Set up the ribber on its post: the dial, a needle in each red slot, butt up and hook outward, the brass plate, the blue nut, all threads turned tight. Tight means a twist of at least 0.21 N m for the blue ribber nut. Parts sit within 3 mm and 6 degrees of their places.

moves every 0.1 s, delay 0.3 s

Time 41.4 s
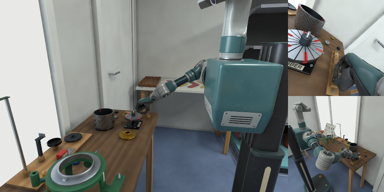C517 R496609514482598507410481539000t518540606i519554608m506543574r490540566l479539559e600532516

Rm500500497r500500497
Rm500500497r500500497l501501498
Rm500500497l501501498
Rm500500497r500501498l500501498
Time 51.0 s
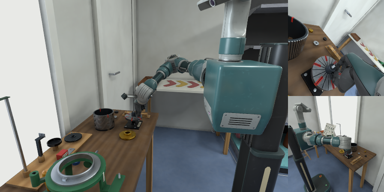C517 R491600487498599511481489598000t517539605i519554607m507544566r490541559l478541554e547526514

R501490499
R501486500500498500500t500499501i499501500m500500502r500500501l500500501
R501485503500496500500t500501500m500499505r500500502l500500502
R501488512501488501500m500500502l500500503
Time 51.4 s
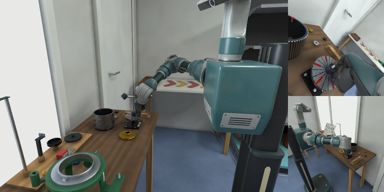C517 R491600487498599511481489598000t517537605i519555607m507544566r490541559l478541554e547526515

R501494526502476501500t500501500i500501500m500500502r500500502l500500502
R502499539502465501500m500500502r500500502l500500502
R503501547502458502500
R503507548503456503500m499500502r500500502
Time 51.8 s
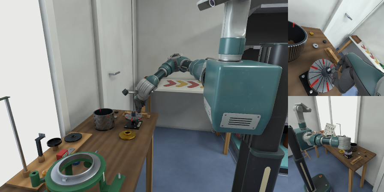C517 R491595489497599511473488596000t517537606i519557608m507543570r490541561l478540556e553524516

R503518545503458504500m499500502r500500502l501500501
R502522536502467504500m500500502r500500502
R502519523501479503500m500500502r500500502
R501512510501490502500l500499501
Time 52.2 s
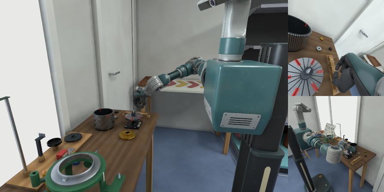C517 R492596507490599510427486567000t517537606i519557608m507543572r490541563l478540558e588531519

Rr500499501
R500501500r500499501
R500499500500500501500
hold
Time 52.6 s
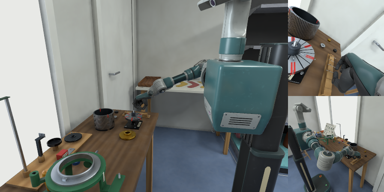C517 R492604518483598507410482539000t517537606i519558608m506543574r490541565l479540559e600533516

hold
hold
hold
hold
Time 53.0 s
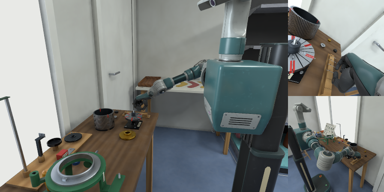C517 R492604518483598507410481538000t517537606i519558608m506543574r490540566l478539559e600533516

hold
R498502496
R496505493
R494509492
R494512493
R496511495
R499507497
R501503498
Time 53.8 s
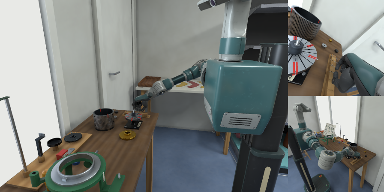C517 R490606516483598507410481539000t517537606i519558608m506543574r490540566l478539559e597532517

hold
Rt501499501
Rt501498501
hold
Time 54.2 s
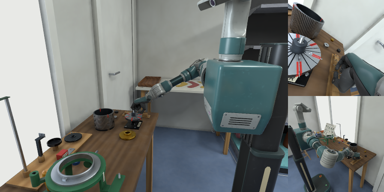C517 R489609515482598508410481538000t517538606i519558608m506543574r490540566l478539559e594532518

hold
R501500500t501498502
R501499500t501497502
R501500500
hold
R501502499
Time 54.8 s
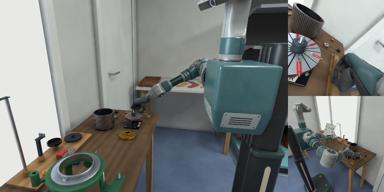C517 R489609515483598507410481538000t518538606i519558608m506543574r490540566l478539559e594532518

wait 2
Rt500500501i500497500
Rt500503501i501495500
hold
Rt500503501i501496500
Rt500499500i500499500
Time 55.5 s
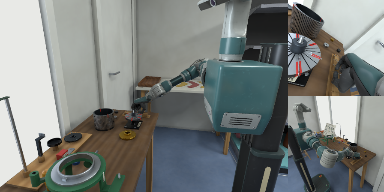C517 R489609515482598507410481538000t518537606i519557608m506543574r490540566l478539559e594532518

Rt500501499i500498498m500500499r500500499l501500499
Ri500497498m500500497r500500497l501500497
Rt500502499
Rm500500497r500500497
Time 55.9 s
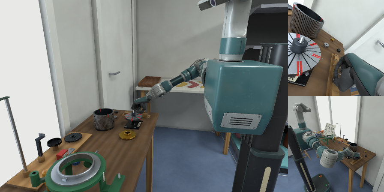C517 R489609515482598507410481538000t518540606i520553608m506543574r490540566l478539559e594532518

R501498500m500500497r500500497l500500498
R501491500m500500497l500500498
R500481499500501500500m500500497r500501498l500501498
R500471498
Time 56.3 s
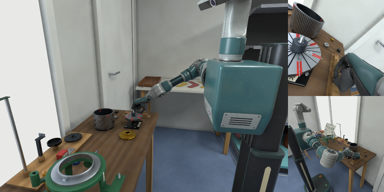C517 R489610515483598507410481538000t517540605i519552607m506543571r490540563l479539556e594532518

R501467493500507499500
R503468485500518499500m500501499r499501499l500500499
R503476475499530499500
R504487469499541499500
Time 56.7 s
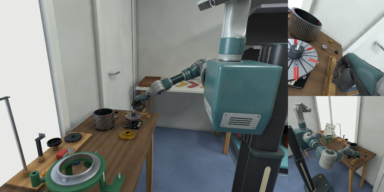C517 R489603515483598507410481539000t517540605i519552607m506544567r490541560l479540554e596532517

R504495465499548498500
R504499463499550498500e408485497
R505500463499550499500e410488488
R506500464499551499500e419492481
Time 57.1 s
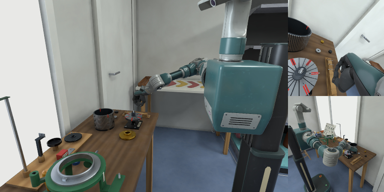C517 R491593507488599511432484571000t517540605i519552607m506544566r490542559l478540553e587530519

R507500463499551498500e427488475
R506499463499550499500e436478470
R505499465499549499500e448471469
R506501468499546500500e463477474
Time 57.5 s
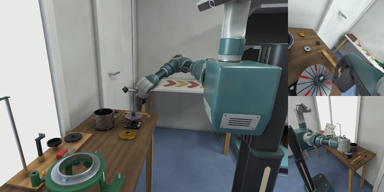C517 R493593493498599514495486599000t517540605i519552607m506544566r490542559l478540553e551525516

R505503475499536500500e477490483
R503507484499523500500
R502507492499512500500
hold
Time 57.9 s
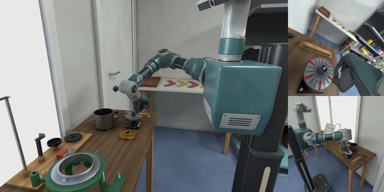C517 R495593479507599510559488580000t517540605i519552607m506544566r490542559l478540553e529516504

hold
hold
hold
hold
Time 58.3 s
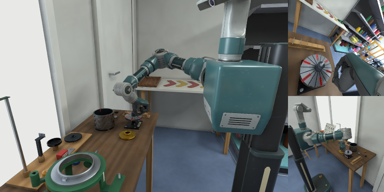C517 R496595475509599507575488566000t517540605i519552607m506544566r490542559l478540553e526517502

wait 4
R498501501
R494502504500498500500
R490505508500497500500
R487508511500497501500
R490508508501497501500
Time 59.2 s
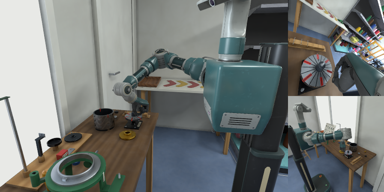C517 R495596475509599507574489566000t517540605i519552607m506544566r490542559l478540553e526517502

R495505504
R499503500
hold
hold
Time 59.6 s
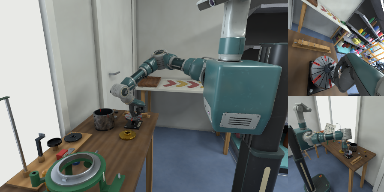C517 R490599479508599508571489569000t517540605i519552607m506544566r490542559l478540553e525518502

R500500499
hold
R501500500
R502500501
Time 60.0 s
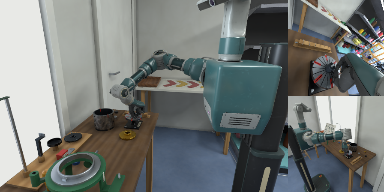C517 R490599479508599508571489569000t517540605i519552607m506544566r490542559l478540553e524519501

R503501501
hold
R500500498
R499500497
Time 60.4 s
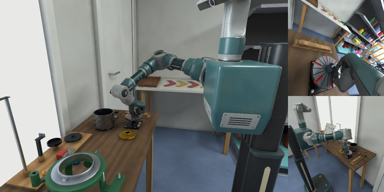C517 R490600480508599508571489569000t517540605i519552607m506544566r490542559l478540553e525519502

hold
hold
R501500499t501502499
R502500500
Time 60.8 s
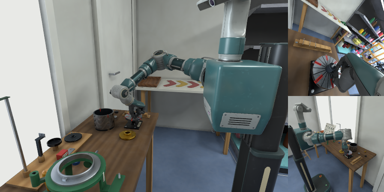C517 R490600479508599508571488569000t517540605i519552608m506544566r490542559l478540553e524519501

hold
hold
R500500498
R499500497
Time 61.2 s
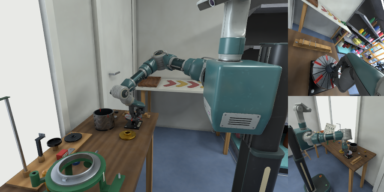C517 R490600480508599508571489569000t518540605i519552608m506544566r490542559l478540553e525519501

R498500497
R499500498
R501501499
hold
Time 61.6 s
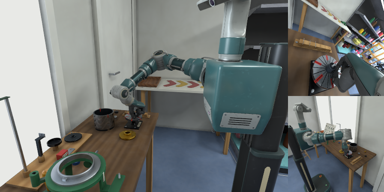C517 R490600479508599508571489569000t518540605i519553608m506544566r490542559l478540553e524519501

hold
hold
hold
hold
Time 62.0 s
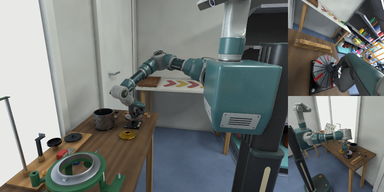C517 R490600479508599508571489569000t518540605i519552607m506544566r490542559l478540553e524519501

R501500499t500501500i500499500
Rt500499500i500499500
Ri500501500
Rt500498500i500502500
hold
Ri500502500
Rt500498500
hold
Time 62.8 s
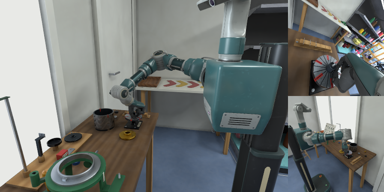C517 R490600479508599508571489569000t518539605i519553607m506544566r490542559l478540553e524519501

R501496499t500498501
R501490499
R501480500t500500501i499502500m500500502r500500502l500500502
R501469500500499500500m500499505r500498503l500500503
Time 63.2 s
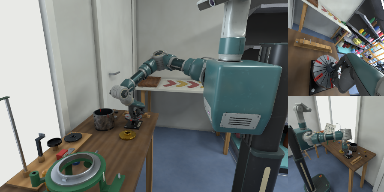C517 R490600479508599508571489569000t518538605i519555607m506544566r490542559l478540553e524519501

R500467504500492500500m500500502r500498503l500500503
R499474511501482500500i500501501m500500502r500499503e513484506
R498485520501471499500m500500502l500500502e518487509
R497494527502461499500m500500502r500500502e528492516
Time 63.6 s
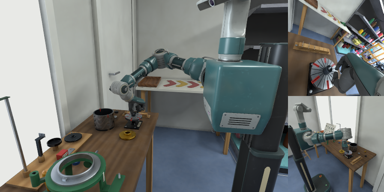C517 R490593480508599508571489570000t518537606i519557607m506544568r490541561l478540555e526516502

R498499531502454500500m500500502r500500502e539498521
R498499532502452500500m500500502l501500501e553504527
R498500532502451500500m500500502e568522531
R497500532503451501500m500500502e582541530
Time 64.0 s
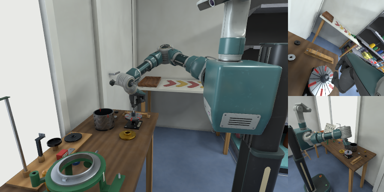C517 R489586487505599511539487591000t518537606i519558608m506544571r490540564l478540558e534510506

R497506534503451502500l500499501e589547521
R498515536503451503500
R498527534502453503500
R498538531502456503500
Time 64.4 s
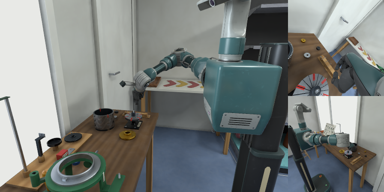C517 R487586501496599514471486595000t518537606i519558608m506544573r490540565l478540559e561519518

R499538524501466502500l501500500
R500527515500479502500
R500513507500490502500
hold
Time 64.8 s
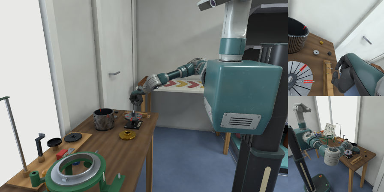C517 R486596515486598510419482556000t518537606i519558608m506544574r490540566l478539559e590531519

hold
R501500499500500500500
hold
hold
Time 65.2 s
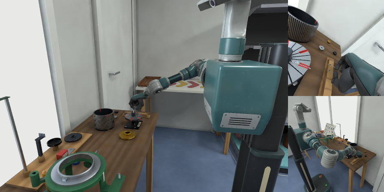C517 R486604519483598508410481539000t518537606i519558608m506544574r490540566l479539559e593532518

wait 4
R498501496
R495504494
R494509493
R494512493
R497510495
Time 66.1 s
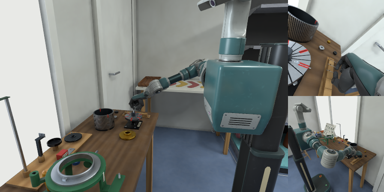C517 R485604519482598508410481539000t518537606i519558608m506544574r490540566l479539559e593532518

R499507497
hold
Rt500500501
hold
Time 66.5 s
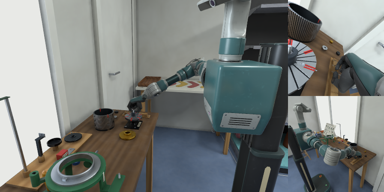C517 R483609517483598508410481539000t518537606i519558608m506544574r490540566l479539559e587531519

R501500499
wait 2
Rt500503501i501495500
hold
Rt500503500i501495499
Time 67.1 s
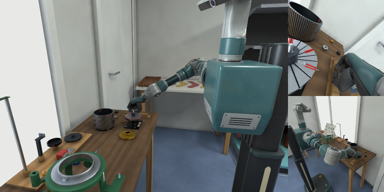C517 R483609517483598508410481539000t518538606i519558608m506544574r490540566l479539559e587531519

Rt500499500i500499499
Rt500501499i500497498m500500499r500501499l500500499
Rm500500497r500500497l500500497
Rt500502499
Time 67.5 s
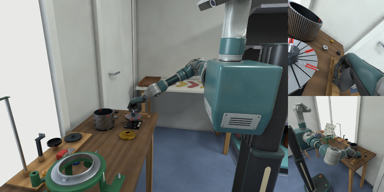C517 R483609517483598508410481539000t518540606i520553608m506544574r490540566l479539559e587531519

Rm500500497r500500497
R500501499m500500497r500500497l501501498
Rm500500497l501501498
Rm500500497r500501498l500501498
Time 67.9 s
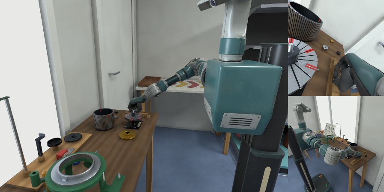C517 R483609517483598508410481539000t518539606i519553607m507544571r490540563l478539557e587531519

hold
hold
R501493500
R501485499m500500499r500501499
R500474497500504500500
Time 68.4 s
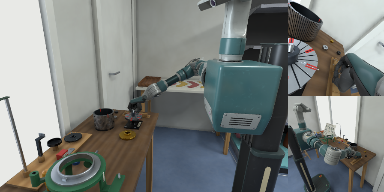C517 R483610517483598508410481539000t517540605i519553607m507544567r490541560l478541554e587531519

R501467493499510500500
R501464485499522500500
R500465478499535499500
R499471472500545499500
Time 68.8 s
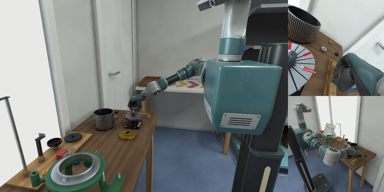C517 R483604517483598508411481541000t517540606i519552607m507544566r490541559l478541554e589531519

R499479470499550499500
R499489470499551499500
R499496470499552498500
R500500470499552498500e423491474
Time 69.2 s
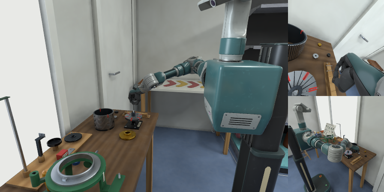C517 R483590509488598513437483576000t517540606i519552607m507544566r490542559l478541554e577528520

R500500469499552499500e434481470
R501500470499551499500e443473466
R501499471499552499500e453474466
R500498471499552500500e464487472
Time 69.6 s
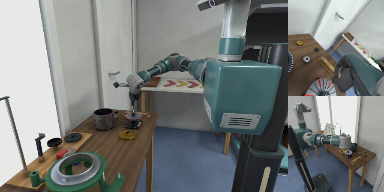C517 R483588498500599515504485599000t517540606i519552607m507544566r490542559l478541554e545522513

R500499472499552501500e474493478
R501500472499552501500e483498485
R501500472499552501500t501503499e491504493
R501500473499550501500e499509501
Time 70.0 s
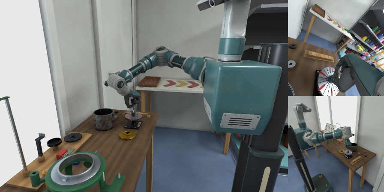C517 R483587486509599510569486571000t517540606i519552607m507544566r490542559l478541554e525513501

R501501476499545501500e503509505
R501508482500532501500
R500515489500520501500
R500518494
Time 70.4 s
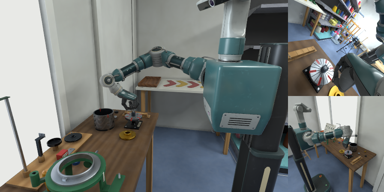C517 R483587474512599501599488507000t518540606i519553607m507544566r490542559l478541554e521514498

R500516498499503500500
R501510499
hold
hold
